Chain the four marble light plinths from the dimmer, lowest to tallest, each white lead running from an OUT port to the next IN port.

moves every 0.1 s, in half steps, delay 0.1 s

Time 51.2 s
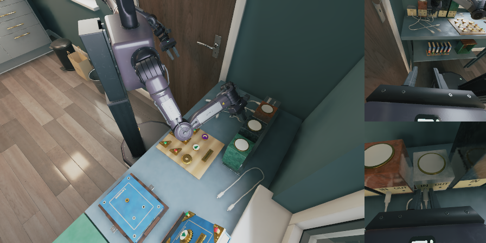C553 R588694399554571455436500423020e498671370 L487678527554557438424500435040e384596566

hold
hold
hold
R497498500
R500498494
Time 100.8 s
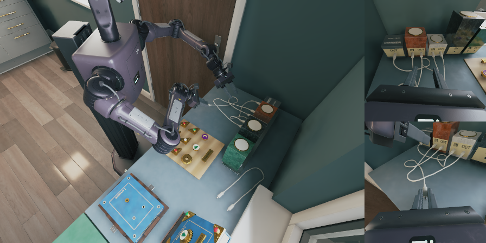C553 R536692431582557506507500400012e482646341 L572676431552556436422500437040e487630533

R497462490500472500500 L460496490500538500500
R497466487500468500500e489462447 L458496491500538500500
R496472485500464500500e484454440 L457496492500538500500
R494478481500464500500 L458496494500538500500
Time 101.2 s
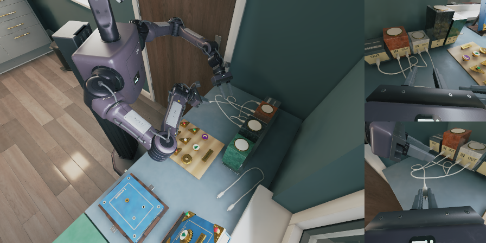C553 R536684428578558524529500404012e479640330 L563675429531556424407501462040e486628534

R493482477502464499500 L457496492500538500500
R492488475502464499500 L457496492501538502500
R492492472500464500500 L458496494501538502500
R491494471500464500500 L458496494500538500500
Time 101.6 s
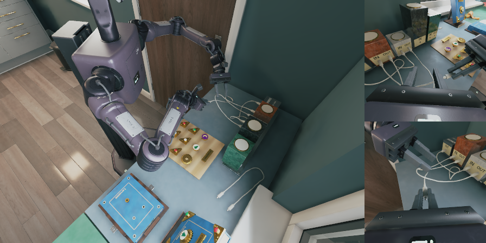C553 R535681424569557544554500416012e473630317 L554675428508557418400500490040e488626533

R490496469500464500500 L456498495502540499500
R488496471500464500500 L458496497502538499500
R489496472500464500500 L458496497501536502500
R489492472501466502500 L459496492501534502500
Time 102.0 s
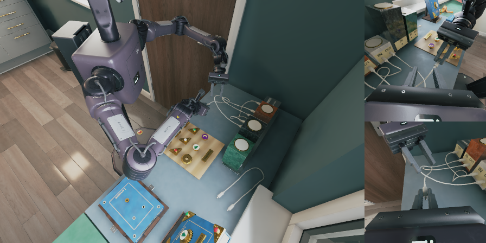C553 R533681417554558561575500434012e464624308 L545674427484557419402501520040e493624529

R491490474501466502500 L463498487500530500500
R491490477500470500500 L466498479500522500500
R493490482500478500500 L471498472502514499500
R494492490500486500500 L478498471
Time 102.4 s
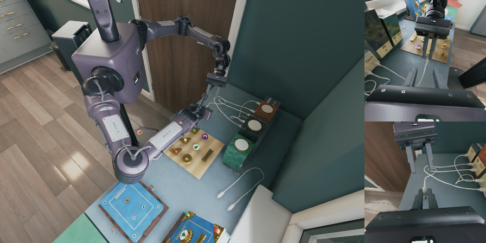C553 R532679411538558572588500453012e459620304 L537674424468557424408500539040e498621523

R495494494500490500500 L482498473500502500500
L488498479
L494500487
L495500494
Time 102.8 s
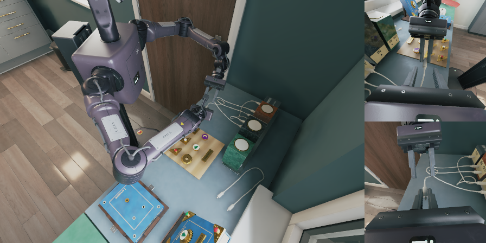C553 R531678410533558575591500459012e459619303 L534674418467557425409500541040e500622521

hold
R497498500
L498498501
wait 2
R498500501
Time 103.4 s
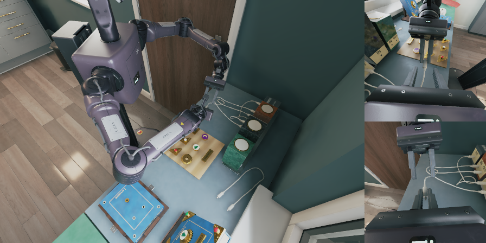C553 R531678410534558575591500459012e459619303 L534674418467557425409500540040e500622521

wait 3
L496504498500500500495
L495508494498500501487
L494516487
L493520482497500500500
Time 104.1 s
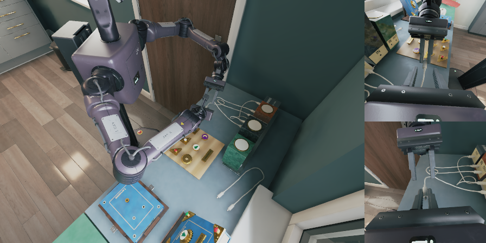C553 R531678410534558575591500459012e459619303 L534675417467557425409500540040e500623521

L492520481
L490514482498500501500
L491508487
L495504491
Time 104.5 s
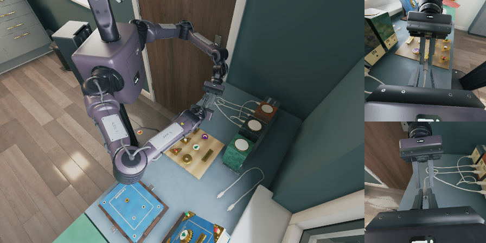C553 R531678410534558575591500459012e459619303 L533679413466556424409500541027e501626518

L497502497
L497500500
hold
L497498500500500500473
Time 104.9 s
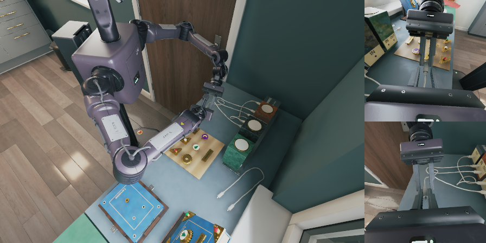C553 R531678410534558575591500459012e459619303 L532680412466555424409500541027e501626518

hold
hold
hold
hold
hold
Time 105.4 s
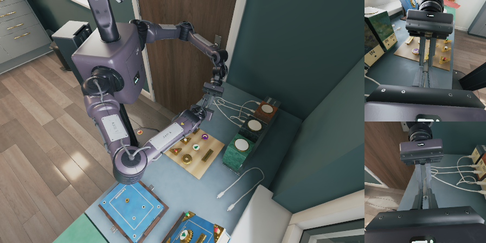C553 R531678410534558574591500459012e459619303 L532680412466555424409500541012e501626518

R498498501500500500515
hold
hold
hold
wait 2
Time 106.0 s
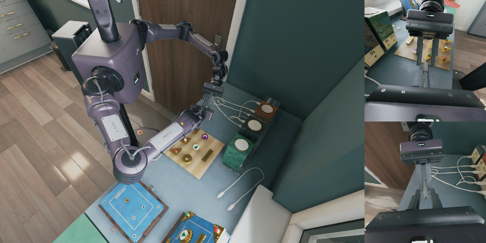C553 R531678410534558574591500459027e459619303 L532680412466555424409500541012e501626518

R497498500 L497498503
R495496494 L501498507
R492492488 L503500513500498500500
R488486479 L500500518500494500500
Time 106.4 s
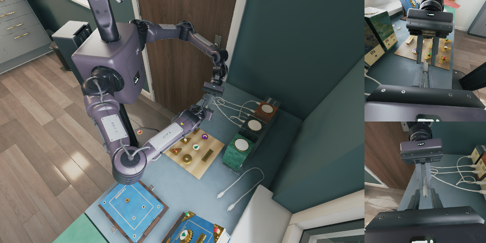C553 R531678409534558574591500459027e458619303 L533680413466555424409500540012e501626518

R481480469 L494500518499490498500
R472476455 L487500509500484497500
R464472442500500500513 L482500497502476499500
R456474433 L479500478500470500500
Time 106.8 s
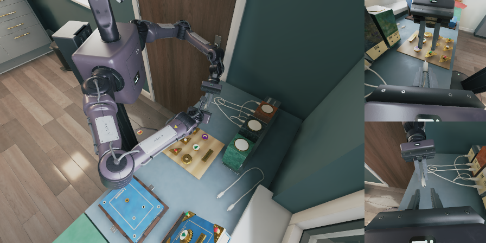C553 R526673401534558574591500458027e451617299 L531680416475556421405501531012e497627524

R449476428 L480500462500464500500
R445478426 L490500448500462500500
R441482424 L498498442500462500500
R441482424 L505498438500462500500
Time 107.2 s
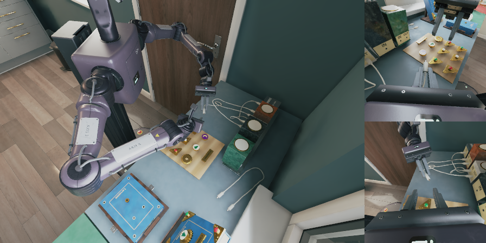C553 R515668385534558574591500458040e431613293 L529681406496556417400500504012e491632528

R443482427 L511498438500460500500
R451486439 L515500440500460500500
R460490453 L518502440502462499500e525524452
R474492467 L520504443502462499500
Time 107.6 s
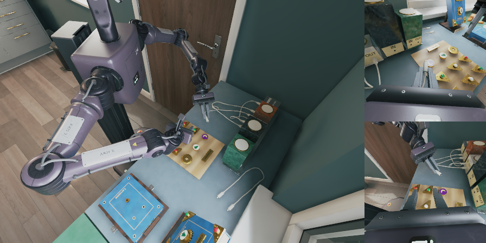C553 R504665370534557574591500458040e410610293 L531681392521556420403499475012e494638521

R483494480 L524504445500462500500
L527508448500462500500
R497498500 L531510450502460499500
L532512452502462499500
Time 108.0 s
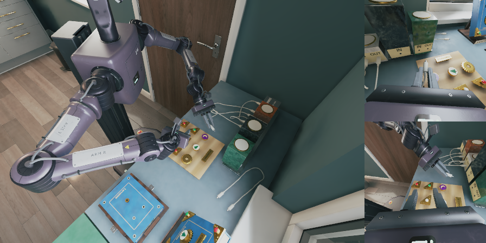C553 R501664366534557575591500458040e403609295 L537682380543557430415500448012e499644508

L534514453500464500500
L533518459500468500500
L530520464502472499500
L526526472502480499500
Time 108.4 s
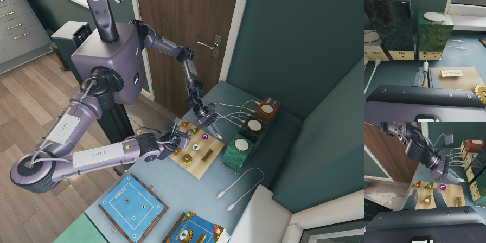C553 R501664366534558575591500459040e403609295 L545686369559558444431500428012e502649491

L522528479499488498500
L517528486
L512524490500498500500
L508518494
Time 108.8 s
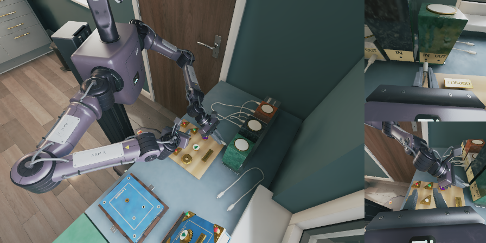C553 R501664366534558575591500459040e403609295 L550693364564557449437500422012e502650482

L503510497
L500504500
hold
hold
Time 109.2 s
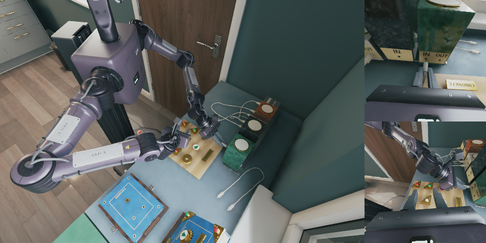C553 R501664366534558575591500459040e403609295 L551695363564558449438500422012e502651480

hold
hold
L498498504
L500498506
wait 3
L500500497
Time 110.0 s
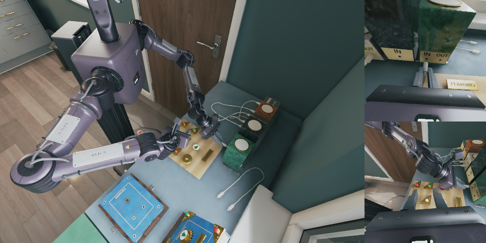C553 R501664366534558575591500459040e403609295 L551695364564558449438500422012e502650480

L503502495499500498500
L506500495
L509500495
L512498492
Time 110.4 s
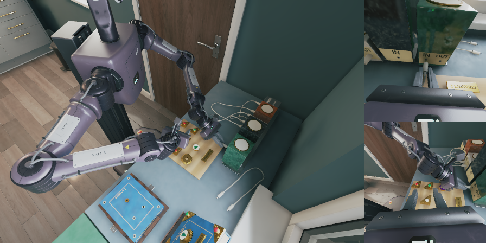C553 R501664366534558575591500459040e403609295 L552696362564557449438500422012e502650479

L512496490
L515494490
R498500501 L518492487
L521492485
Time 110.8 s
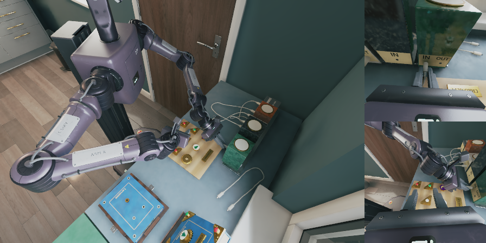C553 R500664366534558574591500459040e403609295 L554696361564558449437501422012e502650477

L520492486
L518490490
L516492491
L506492498
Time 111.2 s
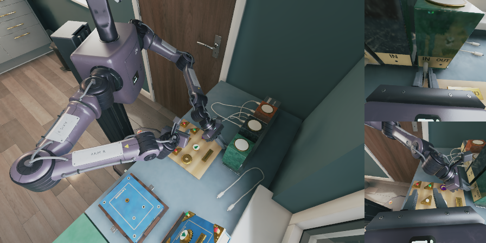C553 R500664366534558574591500459040e404609295 L555696360563559449437501422012e502650475

L497494505
L494496505
hold
hold
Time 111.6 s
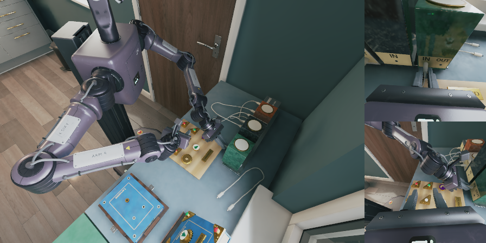C553 R501664365534557575591501458040e403609295 L555696360564557449438500422012e503650476

L495494504
L495494504499500498515
hold
hold
hold
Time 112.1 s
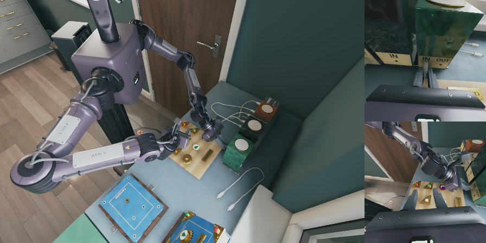C553 R501664366534557575591500458040e403609295 L555696360564557449438500422012e502650477

hold
hold
hold
L497494503
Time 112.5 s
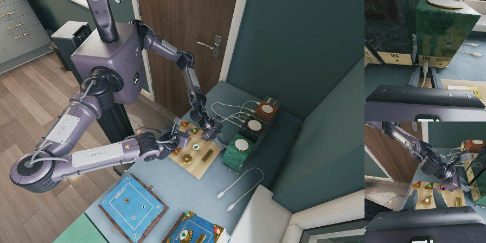C553 R501664366534558575591500459040e403609295 L554696361564557449438500422027e502650477

L492486506
L489476512
L486466517500502500500
L482456528501504502500
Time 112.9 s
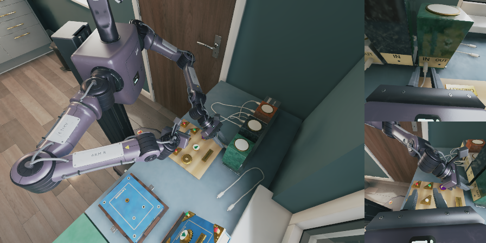C553 R501664366534557575591500459040e403609295 L552692362564557449437500422027e503650479

L481452540503506503513
L480450554504508505500
L481452564504510505500
L481454574505514506500
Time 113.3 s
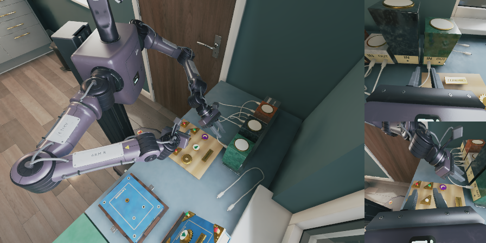C553 R501664366534557575591500459040e403609295 L549681372560559446433500425027e502649488

L481456579506516508500
L482458581506516508500
L484460577506516508500
L486464567508514506500
